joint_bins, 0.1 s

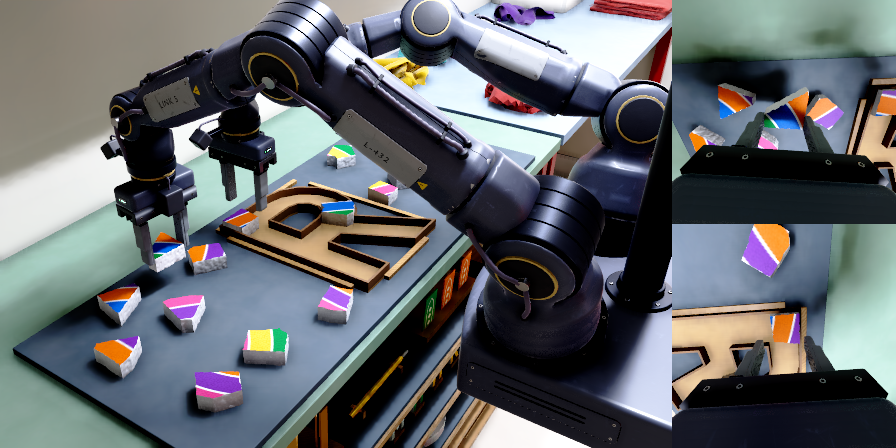R joints -20 78 21 38 -39 79 -52, 614 69 77, 0 0 -100, 100 1 0, 57. L joints 3 53 -3 63 -20 64 -3, 612 265 84, 0 0 -100, -13 -99 0, 55. Torso joints 527. Base. Camera -104 866 675, 47 -71 -52, -83 -55 -1

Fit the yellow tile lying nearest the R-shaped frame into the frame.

136 115 129 152 127 119 122 159 123 118 127 147 127 119 137 118 128 128 128 128
